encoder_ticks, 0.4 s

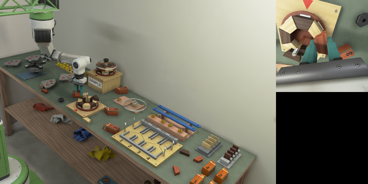R joints -61 51 117 133 -45 -100 -103, 529 -101 108, 0 0 -100, -43 90 0, 29. Torso joints 606. Base. Camera -528 -1588 1126, 66 58 -48, 70 -71 10
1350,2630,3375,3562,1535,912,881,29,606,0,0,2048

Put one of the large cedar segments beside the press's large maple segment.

1341,2625,3411,3528,1563,951,895,20,606,0,0,2048
